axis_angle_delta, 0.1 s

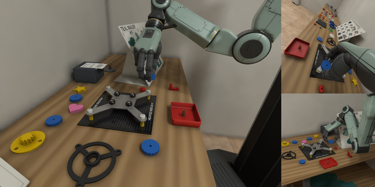R 484 -142 112, 0 1 -100, 58 81 1, 39, tips 20 25 149, 31 83 150, 8 83 150, -13 51 67. Camera 611 375 317, -16 -86 -48, -99 17 2

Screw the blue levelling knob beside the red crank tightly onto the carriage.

position: 0.0 0.0 -0.5; rotation: 0.00 0.00 1.00 2.0; gripper: 2.4; thumb: 0.1 2.0 -0.4; index: -0.1 -1.0 -0.2; middle: 0.0 -1.0 -0.3; ring: 0.0 0.0 0.0
